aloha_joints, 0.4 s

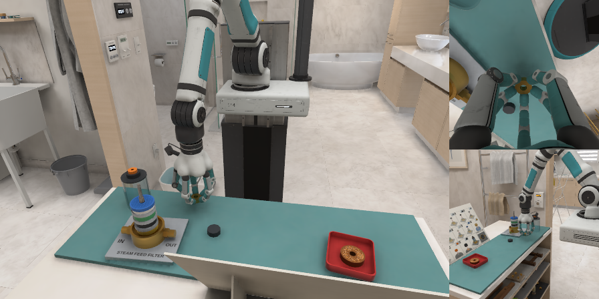R joints 12 31 121 0 28 -110, 494 -94 60, 0 0 -100, -15 99 -1, 25, tips 0 -22 145, 20 -6 145, 11 16 144, -12 16 144, -21 -7 144. Torso joints 753. Base. Camera 1131 152 553, -86 -21 -46, -22 98 -4
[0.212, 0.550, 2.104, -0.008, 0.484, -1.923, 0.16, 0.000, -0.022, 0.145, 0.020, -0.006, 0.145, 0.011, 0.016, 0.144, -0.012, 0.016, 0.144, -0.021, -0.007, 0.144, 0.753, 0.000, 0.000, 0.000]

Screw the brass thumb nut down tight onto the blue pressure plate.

[0.232, 0.408, 2.029, 0.001, 0.705, -2.187, 0.07, 0.000, -0.012, 0.139, 0.004, -0.002, 0.136, 0.002, 0.003, 0.136, -0.003, 0.003, 0.136, -0.005, -0.002, 0.136, 0.753, 0.000, 0.000, 0.000]
